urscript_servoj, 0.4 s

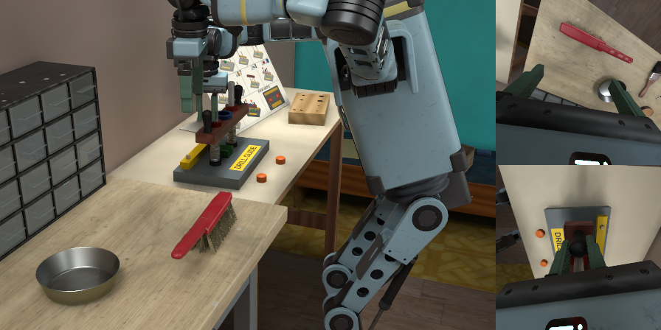R joints 104 17 -83 97 84 -96 170, 459 -23 202, 1 0 -100, 100 0 1, 27. L joints 9 123 22 101 123 -91 21, 409 438 404, 0 0 -100, 0 100 0, 110. Torso joints 455. Base. Camera 181 1633 786, 9 -91 -40, -99 -10 0
servoj([1.8228, 0.2925, -1.4443, 1.6944, 1.4745, -1.6724, 2.9646]) # right
rq_move(193) # right
servoj([0.1529, 2.1403, 0.3885, 1.7663, 2.1438, -1.5872, 0.3747]) # left
rq_move(0) # left
set_torso([0.455])
set_base([0.000, 0.000, 0.0000])

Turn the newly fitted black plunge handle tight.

servoj([1.8222, 0.2879, -1.4445, 1.6962, 1.4743, -1.6737, 2.9511]) # right
rq_move(254) # right
